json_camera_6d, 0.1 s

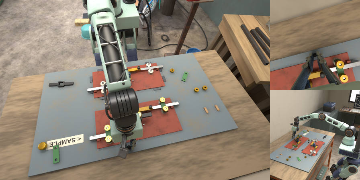R -25 225 537, 2 69 73, -98 16 -13, 14. Base. Camera 615, 2 -52 -85
{"arm": {"position": [-0.025, 0.225, 0.537], "rotation": [0.210, 0.710, -0.673, -0.978, 0.164, -0.131], "gripper": 0.014}, "base": [0.000, 0.000, 0.000]}

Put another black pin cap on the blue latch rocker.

{"arm": {"position": [-0.024, 0.197, 0.510], "rotation": [0.209, 0.709, -0.674, -0.978, 0.164, -0.131], "gripper": 0.006}, "base": [0.000, 0.000, 0.000]}
